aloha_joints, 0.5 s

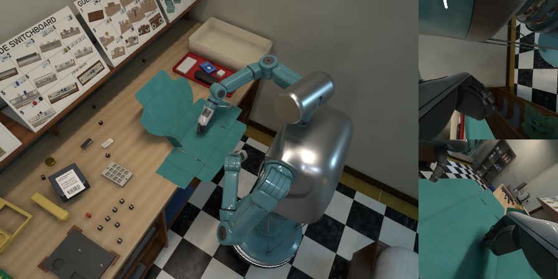R joints 95 30 -100 90 106 -38 -43, 527 -26 817, 11 8 -99, 1 100 8, 0, tips 12 52 120, 21 43 122, 10 57 126. L joints 20 30 -47 138 42 -68 -65, 323 8 782, 53 -27 -81, 45 89 0, 4, tips 15 -37 124, 21 -56 125, 4 -56 125. Torso joints 214. Base. Camera 121 792 2017, 23 -53 -81, -86 -50 8
[0.350, 0.529, -0.829, 2.402, 0.731, -1.188, -1.137, 0.04, 0.015, -0.037, 0.124, 0.021, -0.056, 0.125, 0.004, -0.056, 0.125, 1.660, 0.531, -1.754, 1.579, 1.855, -0.662, -0.756, 0.00, 0.012, 0.052, 0.120, 0.021, 0.043, 0.122, 0.010, 0.057, 0.126, 0.214, 0.000, 0.000, 0.000]

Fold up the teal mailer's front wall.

[0.280, 0.603, -0.834, 2.278, 0.724, -0.868, -1.355, 0.04, 0.016, -0.038, 0.124, 0.021, -0.057, 0.125, 0.004, -0.056, 0.125, 1.647, 0.522, -1.763, 1.562, 1.851, -0.661, -0.762, 0.00, 0.019, 0.075, 0.107, 0.018, 0.028, 0.114, 0.005, 0.040, 0.118, 0.214, 0.000, 0.000, 0.000]
